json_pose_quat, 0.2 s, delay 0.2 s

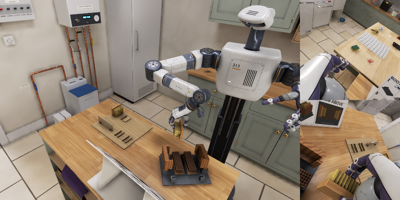R 417 -231 212, -16 1 -99, 45 -89 -9, 41, tips 15 19 124, 24 75 125, 7 75 125, -10 43 56, -22 42 51. L 505 139 494, 46 -68 -57, -76 -63 15, 96, tips 15 12 123, 21 -106 124, 4 -106 125, -13 -107 122, -28 -104 102. Base. Camera 1189 -3 867, -75 -40 -53, -49 87 3
{"right": {"position": [0.417, -0.231, 0.212], "rotation": [0.025, -0.969, -0.235, 0.078], "gripper": 0.041, "thumb": [0.015, 0.019, 0.124], "index": [0.024, 0.075, 0.125], "middle": [0.007, 0.075, 0.125], "ring": [-0.010, 0.043, 0.056], "little": [-0.022, 0.042, 0.051]}, "left": {"position": [0.505, 0.139, 0.494], "rotation": [0.254, 0.816, -0.345, 0.388], "gripper": 0.096, "thumb": [0.015, 0.012, 0.123], "index": [0.021, -0.106, 0.124], "middle": [0.004, -0.106, 0.125], "ring": [-0.013, -0.107, 0.122], "little": [-0.028, -0.104, 0.102]}, "base": [0.000, 0.000, 0.000]}

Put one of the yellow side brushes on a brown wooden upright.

{"right": {"position": [0.451, -0.117, 0.227], "rotation": [0.013, -0.956, -0.278, 0.093], "gripper": 0.026, "thumb": [0.017, 0.041, 0.119], "index": [0.023, 0.065, 0.123], "middle": [0.006, 0.064, 0.121], "ring": [-0.010, 0.044, 0.056]}, "left": {"position": [0.505, 0.140, 0.494], "rotation": [0.255, 0.816, -0.345, 0.388]}}
